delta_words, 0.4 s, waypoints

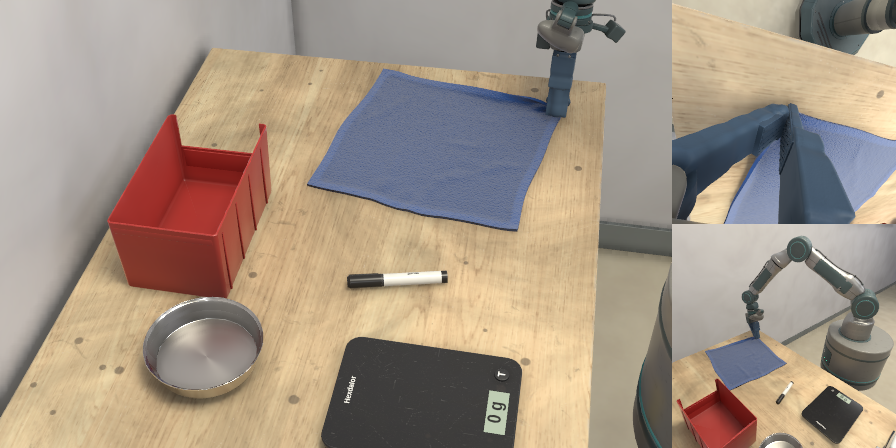R 312 953 1273, -7 97 -24, -29 -25 -92, 0. Camera 1867, -3 68 73, 100 5 0

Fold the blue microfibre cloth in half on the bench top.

R left 3 up 31 near 10 tipaway 5 tipright 2 open 1
